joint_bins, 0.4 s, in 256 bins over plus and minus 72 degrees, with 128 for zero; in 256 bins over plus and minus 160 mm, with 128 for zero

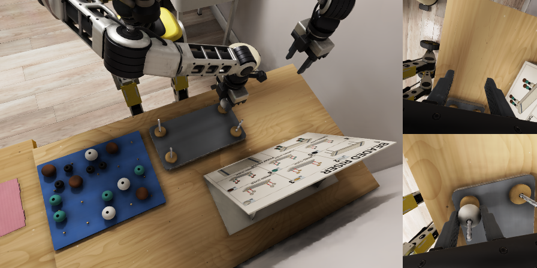R joints 96 -15 -111 74 -77 71 -4, 371 144 59, 0 0 -100, 100 0 0, 35. L joints 85 78 -75 112 -87 100 126, 377 370 175, 0 0 -100, 100 4 0, 53. Torso joints 432. Base. Camera 682 -173 740, -32 26 -91, 42 90 11

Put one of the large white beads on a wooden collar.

125 127 126 127 126 126 128 67 128 128 128 128 128 128 128 122 128 128 128 128
